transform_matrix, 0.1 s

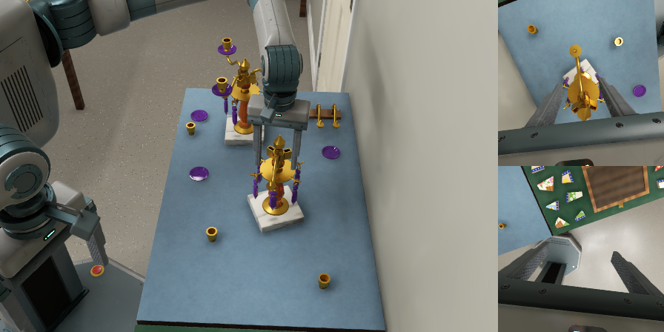R 478 -211 1179, 0 0 -100, 0 -100 0, 128. L 527 351 988, 1 -3 -100, -94 -33 0, 72. Base. Camera 893 -414 1821, -35 61 -71, 87 50 0
right matrix: 1.000 -0.001 -0.002 0.478 -0.001 -1.000 -0.001 -0.211 -0.002 0.001 -1.000 1.179; gripper: 0.128
left matrix: 0.328 -0.944 0.013 0.527 -0.944 -0.329 -0.032 0.351 0.034 -0.002 -0.999 0.988; gripper: 0.072
base: 0.000 0.000 0.000

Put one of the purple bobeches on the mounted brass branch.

right matrix: 1.000 -0.001 -0.003 0.478 -0.001 -1.000 -0.001 -0.211 -0.003 0.001 -1.000 1.179
left matrix: 0.337 -0.942 0.012 0.527 -0.941 -0.337 -0.032 0.358 0.034 -0.001 -0.999 1.019
